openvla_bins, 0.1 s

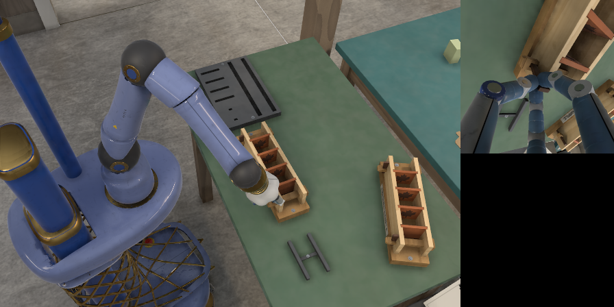R 117 121 1215, 33 31 89, 87 -48 -15, 0, tips 0 -6 145, 9 3 147, -8 3 147. Base. Camera 1153, -1 -59 -81

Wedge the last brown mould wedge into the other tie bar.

127 127 130 120 131 126 0 128 128 128 128 128 128 128 128 128 128 128 128
